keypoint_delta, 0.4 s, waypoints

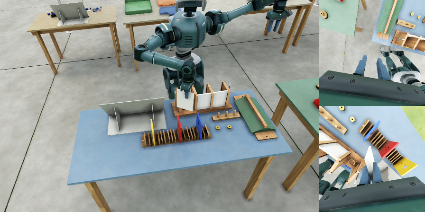R 122 902 1012, 0 100 0, -45 0 -89, 8. L 698 674 1369, 1 100 0, -99 1 -17, 30. Base. Camera 1203, -4 69 72, 100 5 0

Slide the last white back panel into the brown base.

R532499616488501497514501507 L500500500 B500500500
